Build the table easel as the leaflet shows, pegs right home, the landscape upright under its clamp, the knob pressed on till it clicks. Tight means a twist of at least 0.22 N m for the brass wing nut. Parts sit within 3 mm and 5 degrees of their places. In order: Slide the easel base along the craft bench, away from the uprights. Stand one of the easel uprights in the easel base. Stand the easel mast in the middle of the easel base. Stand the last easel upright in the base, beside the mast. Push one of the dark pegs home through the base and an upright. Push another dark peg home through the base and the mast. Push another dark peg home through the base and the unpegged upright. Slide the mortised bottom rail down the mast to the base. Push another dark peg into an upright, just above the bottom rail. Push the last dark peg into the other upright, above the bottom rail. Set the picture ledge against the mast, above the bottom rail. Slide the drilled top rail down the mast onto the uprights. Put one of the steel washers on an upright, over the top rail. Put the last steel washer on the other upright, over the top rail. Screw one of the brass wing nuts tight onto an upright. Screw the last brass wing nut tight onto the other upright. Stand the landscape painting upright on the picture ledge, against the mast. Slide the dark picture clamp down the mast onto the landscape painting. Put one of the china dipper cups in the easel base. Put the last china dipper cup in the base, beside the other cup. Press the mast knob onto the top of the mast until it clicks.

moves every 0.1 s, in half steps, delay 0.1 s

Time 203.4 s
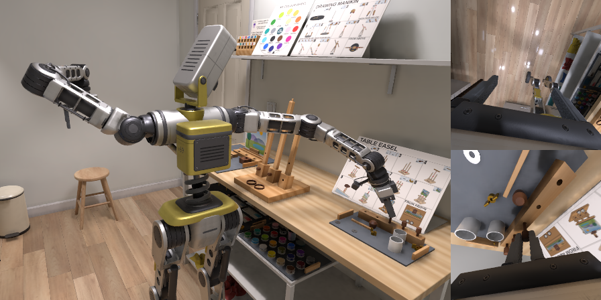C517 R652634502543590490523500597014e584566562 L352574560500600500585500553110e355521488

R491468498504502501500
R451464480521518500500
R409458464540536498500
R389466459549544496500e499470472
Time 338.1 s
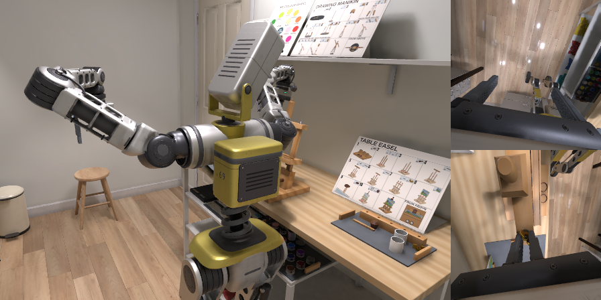C517 R559569625482598488414479453013e531526571 L386574508500600500585500553110e389522436

R500500500481608488500
R500500500481608488500
R500500500481608488500e500500500
R500500500481608488500e503494497
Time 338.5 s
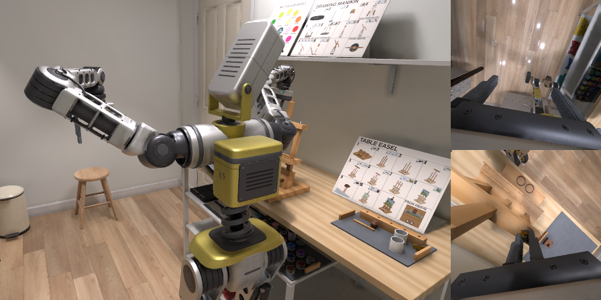C517 R559569625482598488406487533013e530527572 L386574508500600500585500553110e389522436

R500500500481608488500
R500500500481608488500e501498499
R499500501481608488500
R500500500481608488500e497500500
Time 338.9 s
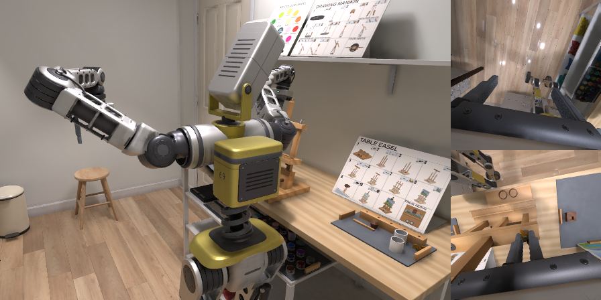C517 R559569625482598488460503591013e531528572 L386574508500600500585500553110e389522436

R500500500481608488500e500492497
R500500500481608488500
R499500501484600488500e496506502
R499500501490562494500
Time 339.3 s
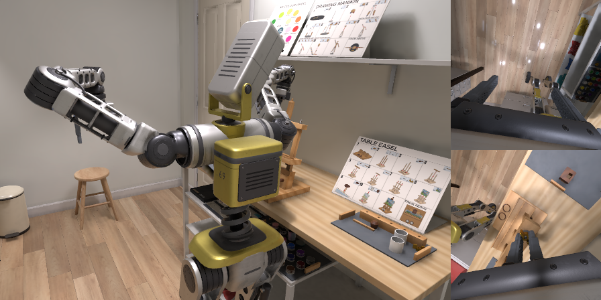C517 R559569625482598489539518590013e530528572 L386574508500600500585500553110e389522436

R500500500497522497500
hold
hold
R499500501500500500531
